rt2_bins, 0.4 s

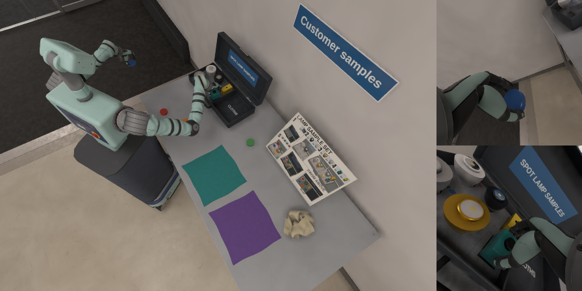R 583 -322 78, 0 0 -100, 90 -45 0, 50, tips 13 8 104, 18 70 105, 3 71 106. L 480 252 171, 0 0 -100, -100 -1 0, 44, tips 13 -11 104, 17 -67 105, 3 -69 106. Base. Camera -217 -814 1207, 37 22 -90, 48 -88 -2

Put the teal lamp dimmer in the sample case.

0 128 127 120 128 128 128 143 128 128 128 128 128 128 128 128 128 128 128 128 128 128 128 162 128 128 128 128 128 128 128 128 128 128 128 128
